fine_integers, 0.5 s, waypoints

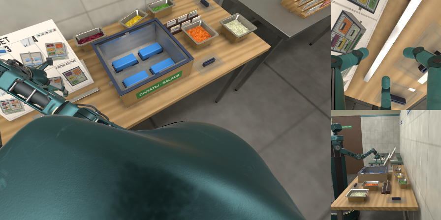R 119 615 98, 2 3 -100, -49 -87 -3, 72, tips 0 -44 153, 38 22 153, -38 22 152. Base. Camera 82 30 645, 35 20 -91, 49 -87 0
11905,61461,9813,-30096,7874,-173,7151,0,-4415,15257,3847,2221,15255,-3775,2180,15227,0,0,0

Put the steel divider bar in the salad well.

11843,61466,8706,-30059,7872,-120,7157,0,-4387,15255,3851,2239,15252,-3848,2179,15223,1,0,2
